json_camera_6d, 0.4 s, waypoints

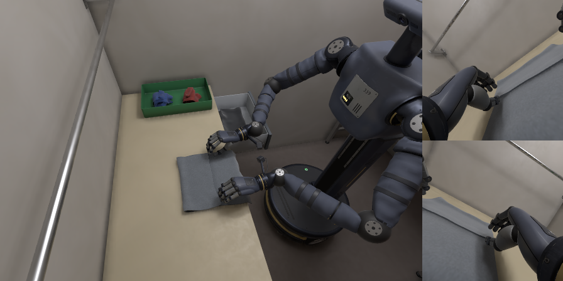R 9 56 994, -65 70 32, -69 -35 -63, 18, tips 15 30 124, 21 63 125, 4 64 125, -12 64 122, -27 66 109. L 50 210 864, -68 60 42, 69 35 63, 18, tips 15 -30 124, 21 -63 125, 4 -63 125, -13 -64 122, -28 -66 110. Base. Camera 1636, 0 -65 -76
{"right": {"position": [0.009, 0.056, 0.994], "rotation": [0.328, 0.626, -0.707, -0.689, -0.354, -0.633], "gripper": 0.018, "thumb": [0.015, 0.030, 0.124], "index": [0.021, 0.063, 0.125], "middle": [0.004, 0.064, 0.125], "ring": [-0.012, 0.064, 0.122], "little": [-0.027, 0.066, 0.109]}, "left": {"position": [0.050, 0.210, 0.864], "rotation": [-0.233, -0.717, 0.657, 0.695, 0.349, 0.628], "gripper": 0.018, "thumb": [0.015, -0.030, 0.124], "index": [0.021, -0.063, 0.125], "middle": [0.004, -0.063, 0.125], "ring": [-0.013, -0.064, 0.122], "little": [-0.028, -0.066, 0.110]}, "base": [0.000, 0.000, 0.000]}

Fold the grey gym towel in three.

{"right": {"position": [0.111, 0.031, 0.997], "rotation": [0.154, 0.772, -0.617, -0.548, -0.453, -0.703], "gripper": 0.018, "thumb": [0.015, 0.030, 0.124], "index": [0.021, 0.063, 0.125], "middle": [0.005, 0.064, 0.125], "ring": [-0.012, 0.064, 0.122], "little": [-0.027, 0.065, 0.109]}, "left": {"position": [0.155, 0.195, 0.857], "rotation": [-0.138, -0.782, 0.608, 0.542, 0.454, 0.707], "gripper": 0.018, "thumb": [0.015, -0.030, 0.124], "index": [0.021, -0.063, 0.125], "middle": [0.004, -0.063, 0.125], "ring": [-0.012, -0.064, 0.122], "little": [-0.028, -0.066, 0.109]}, "base": [0.000, 0.000, 0.000]}
